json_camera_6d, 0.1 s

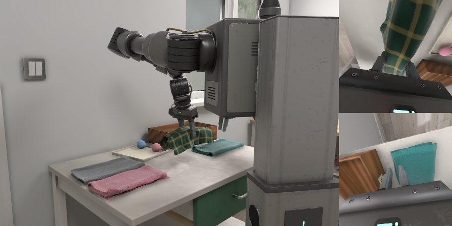R 290 85 1559, -11 96 27, 67 28 -68, 18. L 81 86 1229, 19 93 33, -68 -11 72, 48. Base. Camera 410, 0 -99 -15
{"right": {"position": [0.290, 0.085, 1.559], "rotation": [0.729, -0.106, 0.676, 0.674, 0.277, -0.685], "gripper": 0.018}, "left": {"position": [0.081, 0.086, 1.229], "rotation": [-0.706, 0.363, -0.609, -0.681, -0.111, 0.723], "gripper": 0.048}, "base": [0.000, 0.000, 0.000]}

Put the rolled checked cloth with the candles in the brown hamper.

{"right": {"position": [0.290, 0.084, 1.559], "rotation": [0.729, -0.106, 0.676, 0.674, 0.277, -0.684], "gripper": 0.018}, "left": {"position": [0.084, 0.076, 1.248], "rotation": [-0.707, 0.361, -0.608, -0.682, -0.117, 0.722], "gripper": 0.043}, "base": [0.000, 0.000, 0.000]}
